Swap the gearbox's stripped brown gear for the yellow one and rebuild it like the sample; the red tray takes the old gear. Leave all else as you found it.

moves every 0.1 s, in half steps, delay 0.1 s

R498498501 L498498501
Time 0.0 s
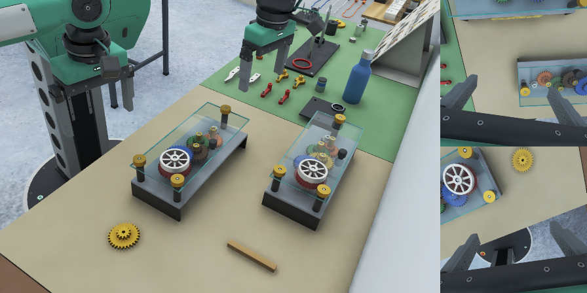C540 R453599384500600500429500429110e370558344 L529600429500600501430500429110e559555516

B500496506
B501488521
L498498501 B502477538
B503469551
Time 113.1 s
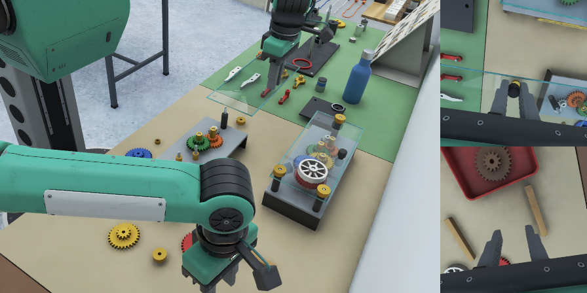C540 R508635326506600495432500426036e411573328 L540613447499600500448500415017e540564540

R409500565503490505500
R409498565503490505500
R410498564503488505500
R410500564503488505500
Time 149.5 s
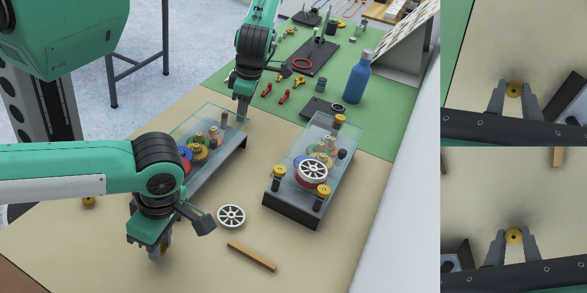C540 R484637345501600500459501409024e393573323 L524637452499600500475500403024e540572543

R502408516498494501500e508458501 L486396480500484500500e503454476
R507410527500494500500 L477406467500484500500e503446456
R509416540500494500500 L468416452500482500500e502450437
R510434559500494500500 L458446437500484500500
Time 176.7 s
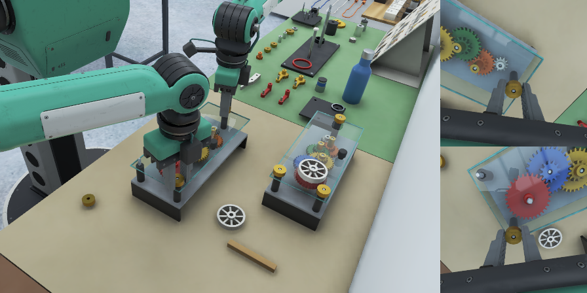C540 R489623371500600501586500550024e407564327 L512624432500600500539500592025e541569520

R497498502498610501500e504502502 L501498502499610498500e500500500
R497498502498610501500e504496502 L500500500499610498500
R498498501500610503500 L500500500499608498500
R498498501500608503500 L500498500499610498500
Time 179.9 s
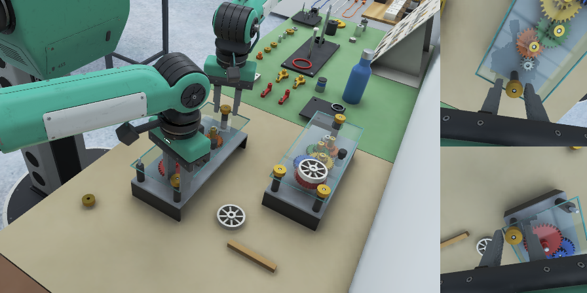C540 R489623371500600500417500556033e407566327 L512624432500600500400500497034e541568520

R498498501500394500500 L498498501500396500500e499498496
R500498503502394499500 L498498501498394501500
R498498501502394499500e500500500 L498498501498394501500
R498498501500394500500 L498498501500394500500
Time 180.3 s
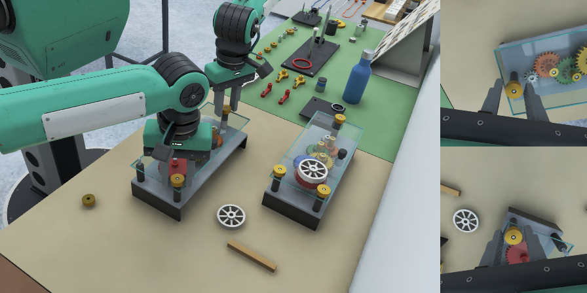C540 R489623371500600500401500489033e407567327 L512624432500600501425500434034e541567520

R500498503500394500500 L498498501500394500500e500494500
R500500503500394500500 L498498501498396501500
R498498501500394500500e503502500 L500498503498396501500
R498496501500418500500 L500498503500418500500
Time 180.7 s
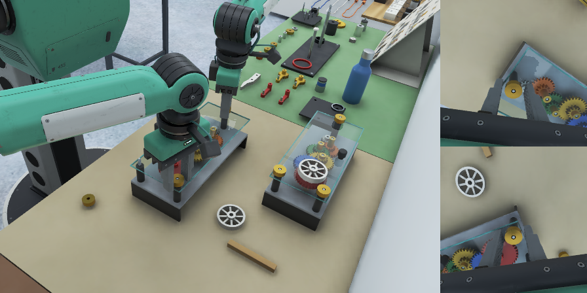C540 R489623371500600500447500415033e407567327 L512624432499600500505500400034e541566520

R498498501500460500500 L498498501500460500500
L498500501
hold
R500498503500502500467 L498498501500500500467
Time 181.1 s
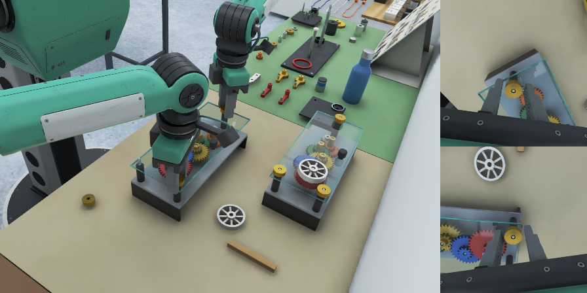C540 R489623371500600500473500404033e407567327 L512624432499600500532500405034e541566520

hold
R498498501
hold
R498498501500522500500 L498498501500524500500
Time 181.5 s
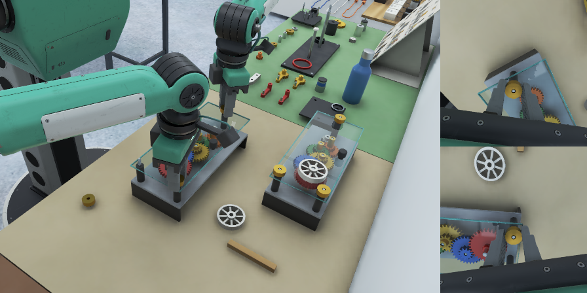C540 R489623371500600500472500404024e407567327 L512624432499600500533501405024e541566520

R498498501500564500500 L498498501500564500500
R498498501500594500500e504496502 L498498501500592500500
R498498501500602500500 L500498503500600500500
R498498501498604501500 L500498503500602500500e500500500
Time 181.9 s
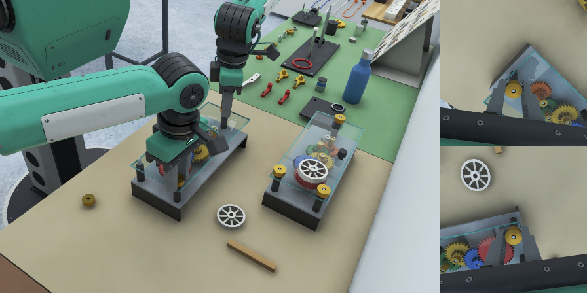C540 R489623371500600500436500423024e407567327 L512624432499600500492500400024e541567520

R498498501498604501500 L500498503499602498500
R498498501498604501500 L500498503499602498500
R497498500498602501500e504492502 L500498503500602500500
R497498500498602501500 L500498503502600499500
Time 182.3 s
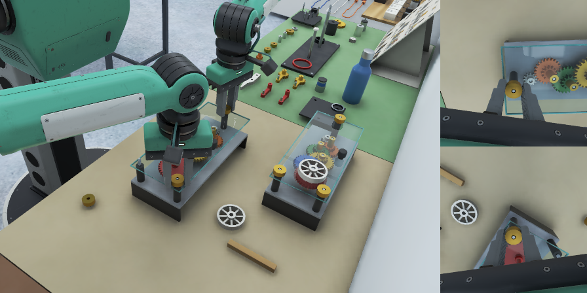C540 R489623371500600500400500491024e407567327 L512624432500600500425500434024e541568520

R497498500498604501500 L500498503502600499500e499496496
R497498500498604501500 L500498503502602499500
R497498500500604503500 L500498503502602499500
R498498501500604503500 L500498503500602497500
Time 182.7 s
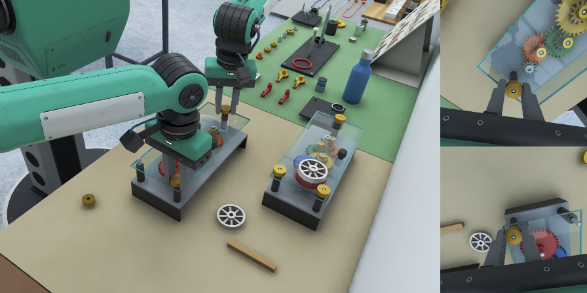C540 R489623371501600500423501564024e407566327 L512624432500600500400500505024e541568520

R498498501500604503500 L500498503500602497500e501502502
R498498501498604501500 L500498503500600497500
R498498501498604501500 L500498503500600497500
R498498501498604501500e504500502 L501498502499602498500e500498500
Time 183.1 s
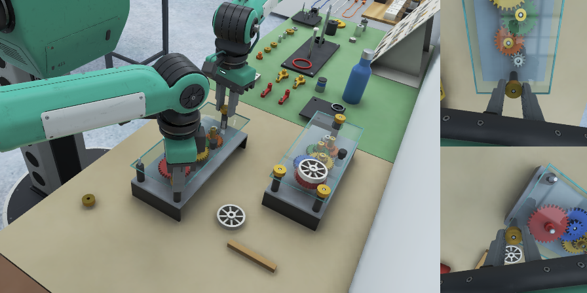C540 R489623371500600500500500600024e407565327 L512624432500600501439500579024e541569520

R498498501498604501500 L501498502499602498500
R498498501500582500500 L501498502499602498500
R498498501500542500500 L498498501500604500500
L498498501500580500500e500498500
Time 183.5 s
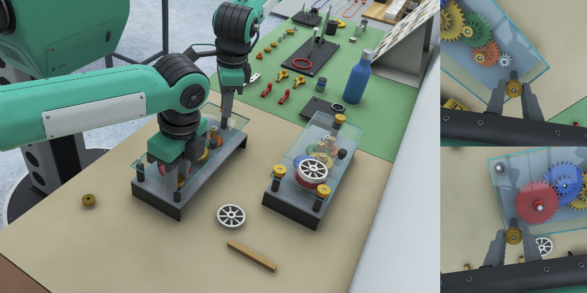C540 R489623371500600501560500580024e407565327 L512624432500600500510500600024e541569520

L497498502500540500500
hold
hold
R498498501500500500511 L498498504500502500511
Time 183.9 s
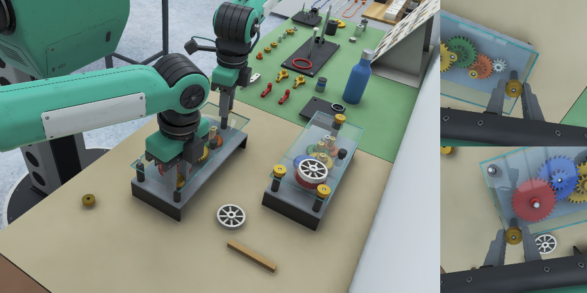C540 R489623371500600500561500579024e407565327 L512624432500600500535500594025e541568520

hold
hold
hold
L500500500
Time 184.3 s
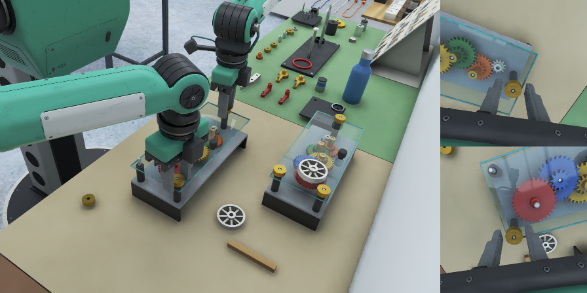C540 R489623371500600500561500579035e407565327 L512624432500600500536500593036e541568520

hold
hold
hold
R498478501 L498478501
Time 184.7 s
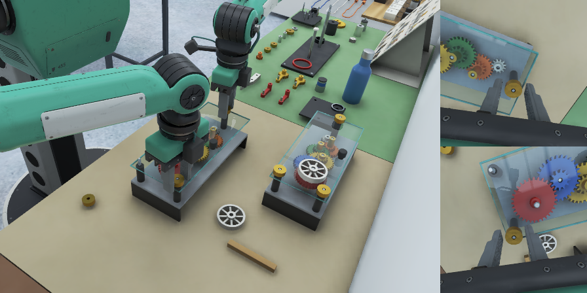C540 R489623371500600501561500579035e407565327 L512624432500600500536500593036e541569520

R494462502500498500500 L497454502499500498540
R466464504500488500500 L497428510499500498540
R433478506500474500500 L496410522500500500540
R414486507500468500500e433496481 L494412546501500502540
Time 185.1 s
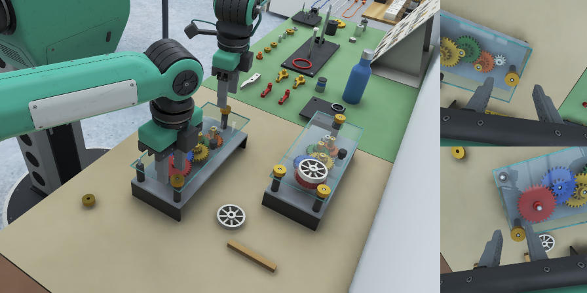C540 R484617371499600500556500583035e405563326 L512613433501600499536500593072e541564521

R408494509500466500500e431494485 L492428572500500500530
R409498510500466500500 L491456595
R411502509500466500500 L489482606
R413510508501466502500 L491494605e487504600
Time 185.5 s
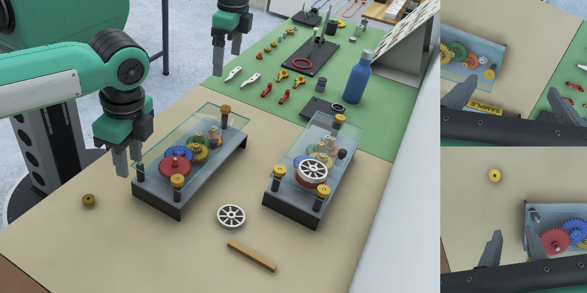C540 R462617373500600500530500595035e384563322 L510600453501600499536501593110e540558540

R414522507501466502500 L491500597e482504596
R427544508500466500500 L493500576e483508573
R443564506500468500500 L494500551e488506548
R465574503501470502500 L497502524
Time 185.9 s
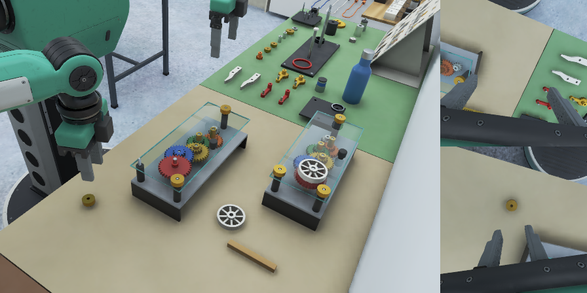C540 R448624374500600500508500600035e372566322 L509600468501600499536501593110e537559554

R478572501501472502500 L499502508
R490556503500478500500
R497536502500488500500
R498516501500494500500
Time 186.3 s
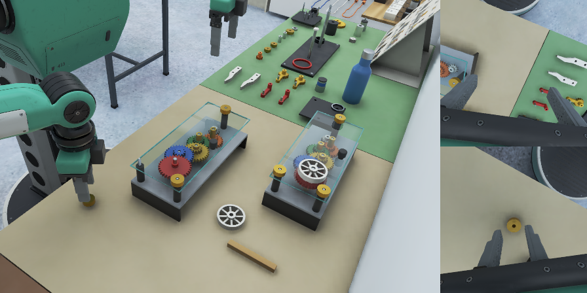C540 R444639375499600500489500599035e369573322 L509600470501600499536500593110e536559558

R498504501
hold
hold
R498512501
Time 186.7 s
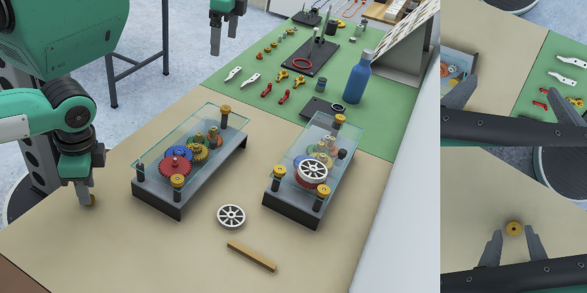C540 R444640375499600500488500599035e368573322 L509600470501600499536500593110e536559558

R498526501
R497528502
R498522501
R500514503
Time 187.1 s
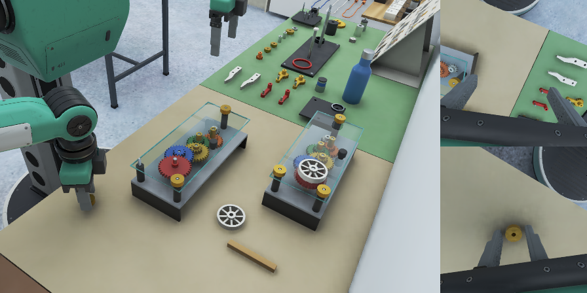C540 R444645375499600500488500599035e369575322 L509600470501600499536500593110e536559558

hold
hold
R498496501500500500465
hold
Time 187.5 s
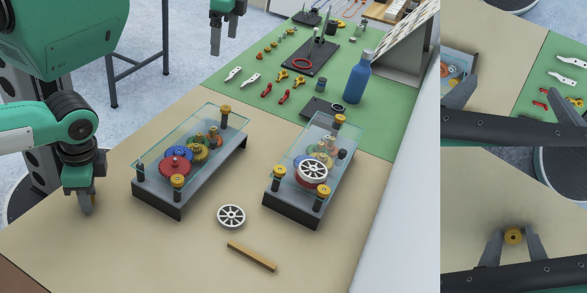C540 R444646375499600500488500599035e369576322 L509600470501600499536500593110e536559558

hold
hold
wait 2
R500484500
R500466500499498498500
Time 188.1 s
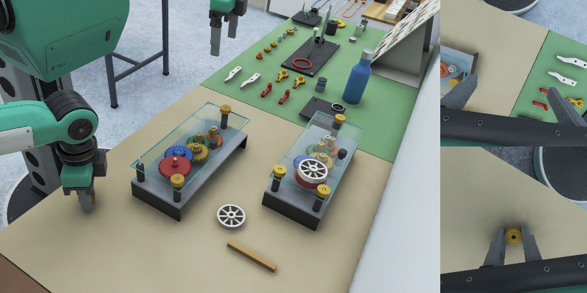C540 R444645375499600500488499599024e369575322 L509600470501600499536500593110e536559558

R501442502499484498500e503474500
R502422503500470500500e504464499 Le500502497
R508412504500464500500
R513414505500462500500
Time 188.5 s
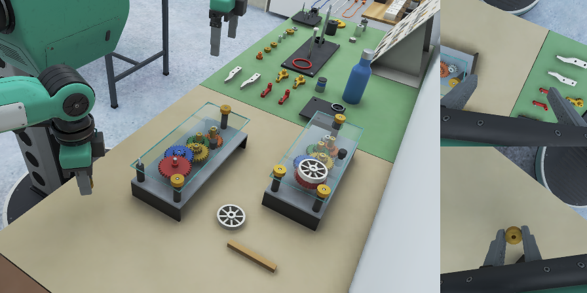C540 R445632375500600500473500596024e369570322 L509600470501600499536500593110e536559558

R520416508500462503500
R533420511498462501500
R549434517500462500500
R562450522500462500500e578472506
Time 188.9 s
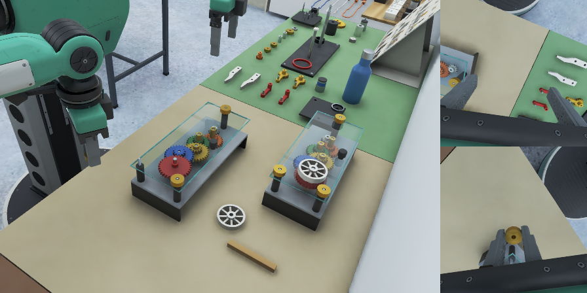C540 R452613377500600500443500582024e378562322 L509600470501600499536500593110e536559558

R572470525500464500500e585478509
R575488526500466500500e584488511
R558504520500472500500e567498511 L498498501
R536512513500482497500
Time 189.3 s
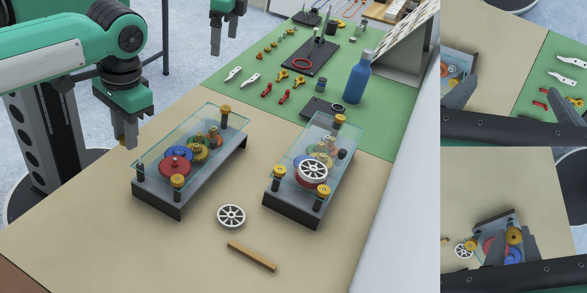C540 R466609382499600500426499567024e392559324 L509600470501600499536500593110e536559558

R515510507500492497500
hold
hold
hold
R498516501
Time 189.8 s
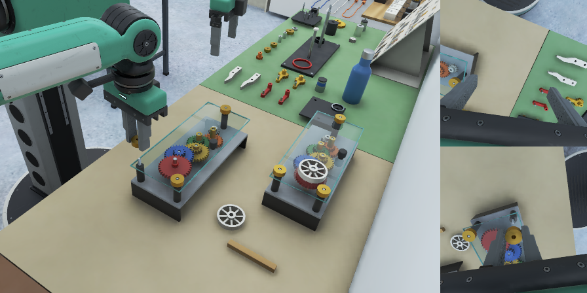C540 R470611383500600500422500563024e397560325 L509600470501600499536500593110e536559558

R500532500
R499534498
R497526500
R497522502
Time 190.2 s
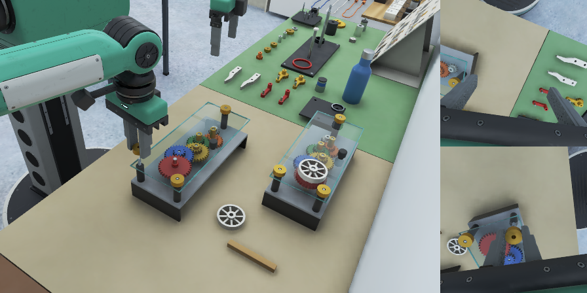C540 R470616383500600500422500563024e398562324 L509600470501600499536500593110e536559558

R498518501
R498514501
R498512501
R498506501
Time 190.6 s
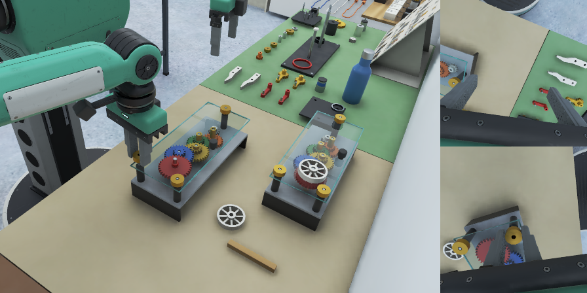C540 R470621383500600500422500563024e398565324 L509600470501600499536500593110e536559558

hold
hold
R498498501500542500500
R498498501500584500500e500494500
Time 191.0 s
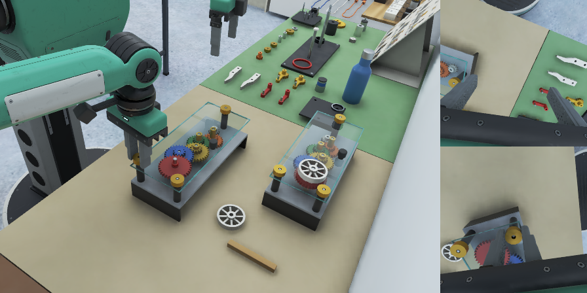C540 R470622383500600500422500563024e398565324 L509600470501600499536500593110e536559558

R498498501500598500500
R498498501498600501500
R498498501498602501500
R498498501498602501500e504492502
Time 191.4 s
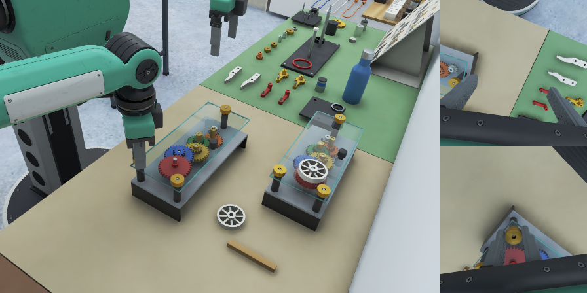C540 R470622383499600500479500598024e398565324 L509600470501600499536500593110e536559558

R498498501497600500500
R498498501498600501500
R498498501498600501500
R498498501498600501500
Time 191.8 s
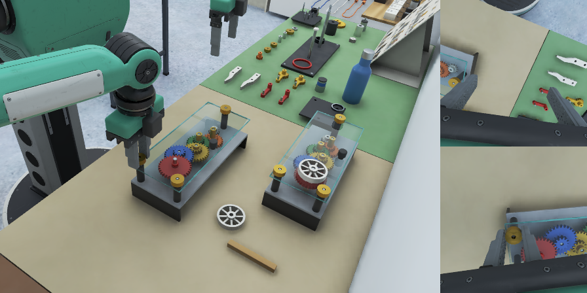C540 R470622383499600501561500579024e397564324 L509600470501600499536500593110e536559558

R498500501498602501500e503496500
R498500501497602502500
R498500501497600502500
R498500501498600501500e503496500
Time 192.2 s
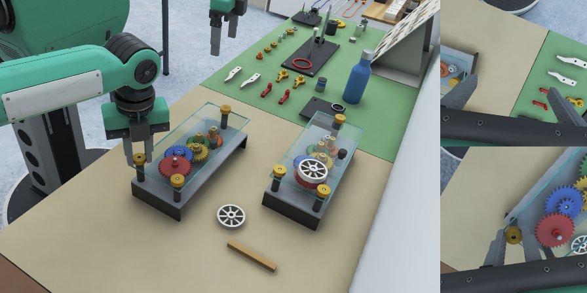C540 R470622383500600501597500524024e397563324 L509600470501600499536500593110e536559558

R498500501498602501500
R498500501498594501500
R498500501500558503500
R498500501501520502500
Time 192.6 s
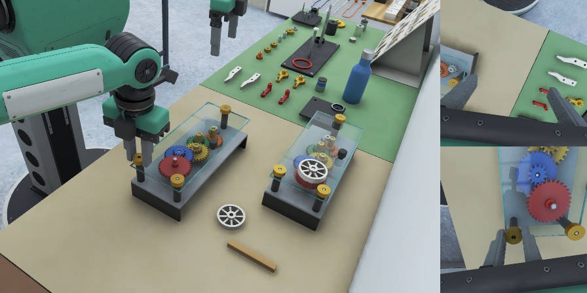C540 R470622383500600500585500448024e398563324 L509600470501600499536500593110e536559558

hold
hold
R498500501502500499510
R498500501500500500509
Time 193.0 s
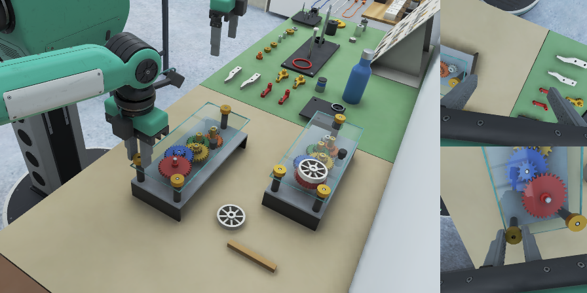C540 R470622383500600500583500445024e397563324 L509600470501600499536500593110e536559558

hold
hold
R498498501502476499500e497494500
R498498501502432499500
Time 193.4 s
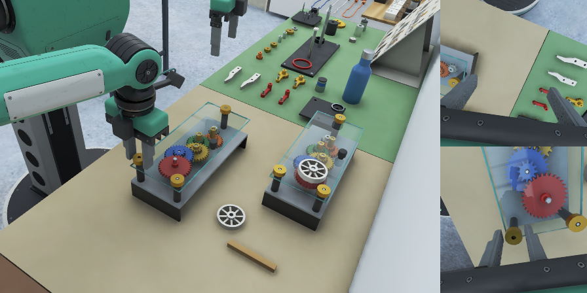C540 R470622383500600500585500447033e398563324 L509600470501600499536500593110e536559558

R497496500500402500500
R498498501500392500500
R498500501500390500500e502502499
R498498501502390499500
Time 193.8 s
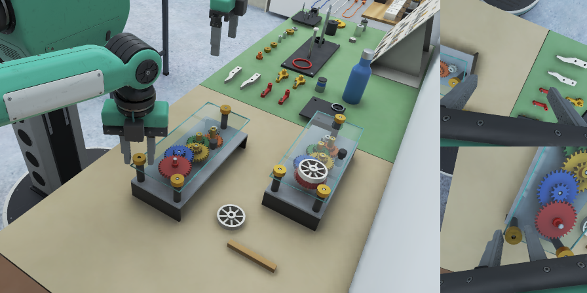C540 R470622383499600500596500526033e398563324 L509600470501600499536500593110e536559558

R498498501502390499500
R497500500500390500500
R498498501500390500500e502498499
R498498501502390499500
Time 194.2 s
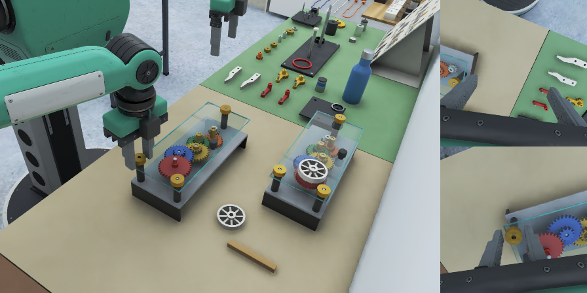C540 R470622383499600500545500589033e398564324 L509600470501600499536500593110e536559558

R498498501502390499500
R497498500500390500500
R498498501500390500500e502500499
R498500501502390499500
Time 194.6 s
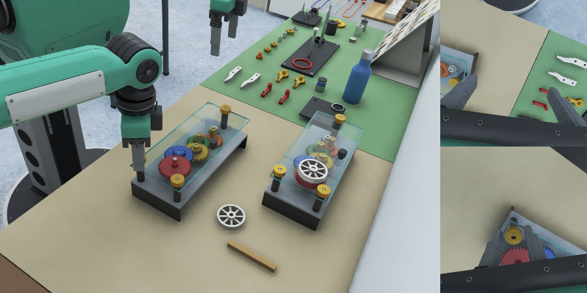C540 R470622383499600500474500597033e398565324 L509600470501600499536500593110e536559558

R498500501502390499500
R498500501502392499500
R500498500502392499500e500500500
R500498500500390500500
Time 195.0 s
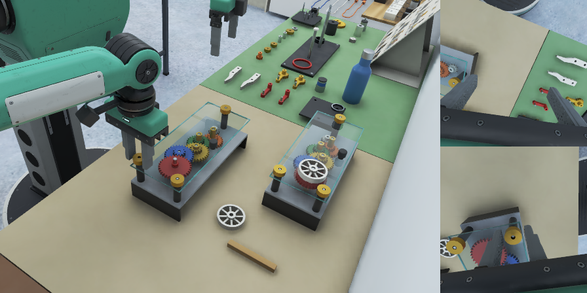C540 R470622383500600500412500547033e398566324 L509600470501600499536500593110e536559558

R498498501500390500500
R498498501502390499500
R498498501502390499500e500502500
R498498501500390500500
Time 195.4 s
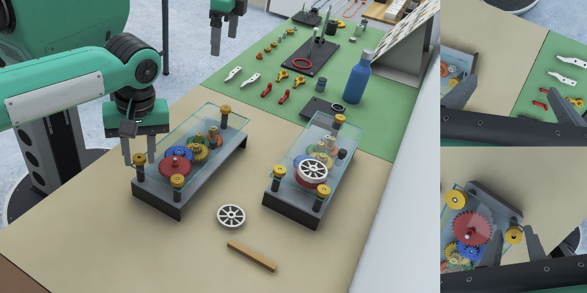C540 R470622383500600500406500466033e397567324 L509600470501600499536500593110e536559558

R498498501500390500500
R498500501500390500500e499500498
R498500501502392499500
R498498501502392499500
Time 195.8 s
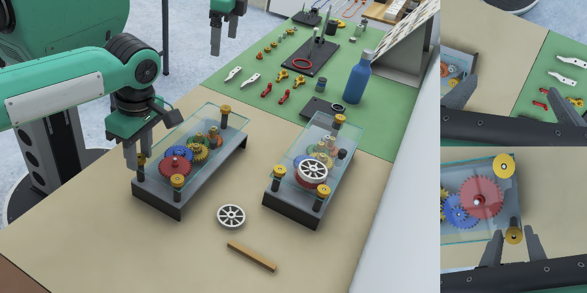C540 R470622383500600500462500407033e397567324 L509600470501600499536500593110e536559558

R497498500500390500500
R499498498499390498500e504502502
R500498500500416500500
R498498501500460500500
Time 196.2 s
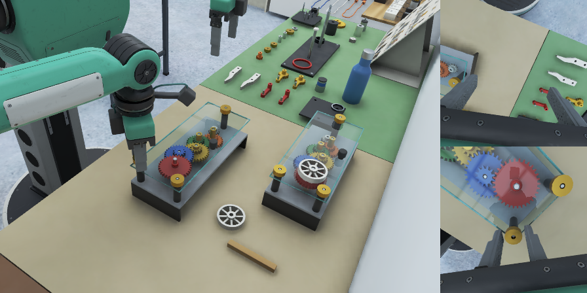C540 R470622383500600500540500408033e397567324 L509600470501600499536500593110e536559558

hold
hold
R498498501500500500467
hold
